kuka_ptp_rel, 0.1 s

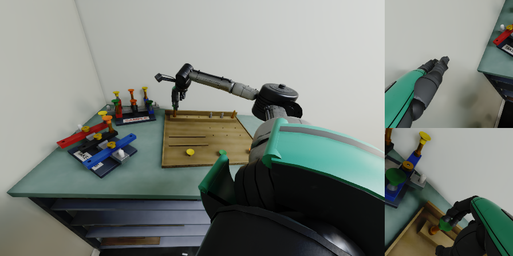R joints 124 84 -114 90 63 -66 54, 527 -565 986, 2 -1 -100, 75 -66 3, 42, tips 15 19 125, 24 76 126, 6 75 125, -10 40 66, -21 39 59. L joints 120 51 -68 125 89 -105 71, 391 126 1190, 0 1 -100, -100 0 0, 29, tips 55 -104 74, 27 -143 97, 4 -154 102, -18 -145 97, -39 -121 88. Torso joints 237. Base. Head -55 31. Camera 110 -74 1304, 41 -70 -58, -81 -57 11

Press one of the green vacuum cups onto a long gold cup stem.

R: PTP_REL {A1 -0.50, A2 0.08, A3 -0.18, A4 -0.06, A5 -0.18, A6 0.65, A7 0.23}
R: GRIP(41.8)
L: GRIP(29.5)
